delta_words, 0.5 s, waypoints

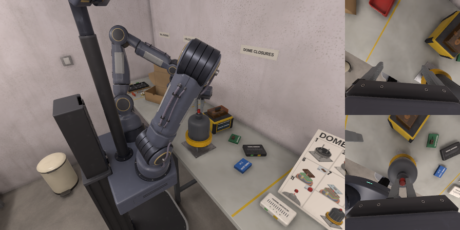R 106 441 727, 0 100 0, 91 0 -42, 17. L 6 495 921, 7 99 11, 86 0 -52, 106. Base. Camera 1548, -4 54 84, 100 7 0

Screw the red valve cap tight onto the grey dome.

R down 7 cw 6 close 16 L right 0 B500500500
